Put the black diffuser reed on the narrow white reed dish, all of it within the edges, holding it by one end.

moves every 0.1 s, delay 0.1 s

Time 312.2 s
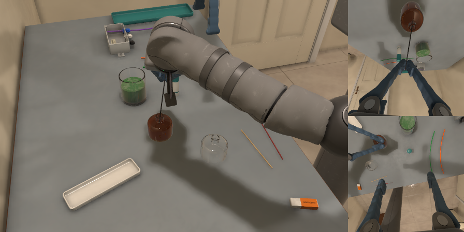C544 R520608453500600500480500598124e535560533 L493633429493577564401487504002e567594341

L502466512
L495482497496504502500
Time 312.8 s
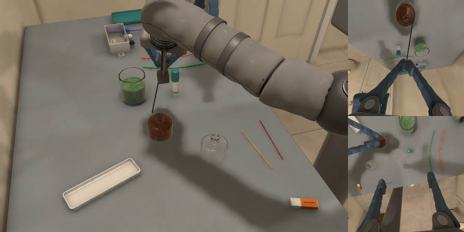C544 R520608453500600500480500598124e535560533 L491625427493582556403483514002e563584343

L480526458481514510500
L480527458480515511500
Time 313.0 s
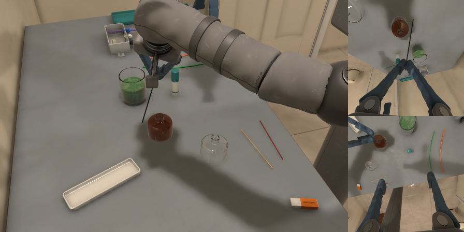C544 R520608453500600500480500598124e535560533 L487629420493587548405479524002e563580344

L479527458480515510500
L479527458480515511500
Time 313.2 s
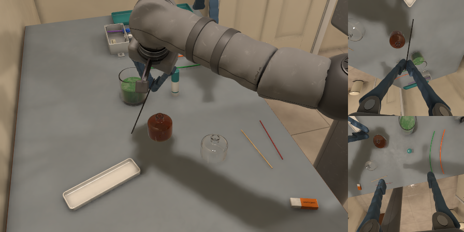C544 R520608453500600500480500598124e535560533 L484633414491592539409477534002e562578345

L480528459481514511500
L480528459481514511500
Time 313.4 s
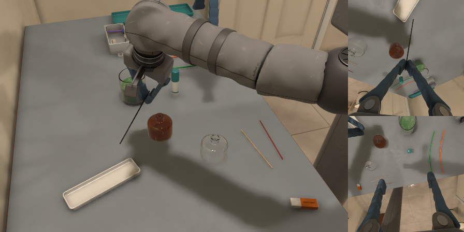C544 R520608453500600500480500598124e535560533 L481638407489595530414476544002e561576347

L480529460481514510500
L480530461481514510500
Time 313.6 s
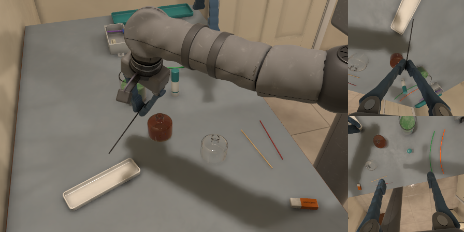C544 R520608453500600500480500598124e535560533 L478642400485597521419476553002e561576347

L481531461481515511500
L481532462481515511500
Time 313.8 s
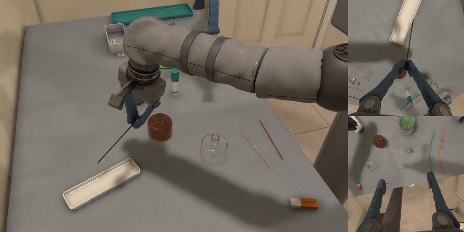C544 R520608453500600500480500598124e535560533 L475647394481597512425478562002e561576348

L482533463481515511500
L483533466483512509500
